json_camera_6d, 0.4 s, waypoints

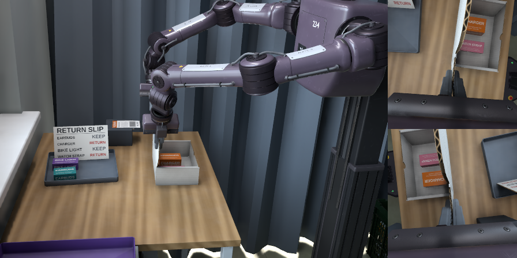R -156 -54 1706, -2 100 2, -99 -1 -12, 2. L -118 52 1460, -13 71 69, 98 -2 20, 2. Base. Camera 792, 6 -92 -39
{"right": {"position": [-0.156, -0.054, 1.706], "rotation": [0.122, 0.019, -0.992, -0.992, -0.014, -0.122], "gripper": 0.002}, "left": {"position": [-0.118, 0.052, 1.460], "rotation": [-0.154, -0.706, 0.691, 0.980, -0.018, 0.199], "gripper": 0.002}, "base": [0.000, 0.000, 0.000]}

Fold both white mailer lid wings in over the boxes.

{"right": {"position": [-0.143, -0.053, 1.705], "rotation": [-0.209, -0.005, -0.978, -0.967, -0.150, 0.208], "gripper": 0.000}, "left": {"position": [-0.105, 0.050, 1.464], "rotation": [-0.459, -0.682, 0.570, 0.850, -0.150, 0.505], "gripper": 0.000}, "base": [0.000, 0.000, 0.000]}
